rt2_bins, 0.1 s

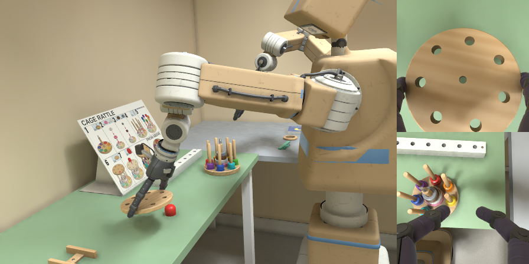R 408 -327 201, 50 1 -86, 1 -100 0, 33, tips 0 -25 146, 0 25 146. L 491 253 88, 45 0 -89, -3 -100 -1, 126, tips 0 78 143, 0 -77 144. Base. Camera -12 1017 495, 39 -89 -24, -92 -39 -7

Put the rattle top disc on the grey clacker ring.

0 128 128 128 128 128 128 189 128 128 128 128 128 128 127 126 128 128 128 128 6 128 128 128 128 128 128 128 128 128
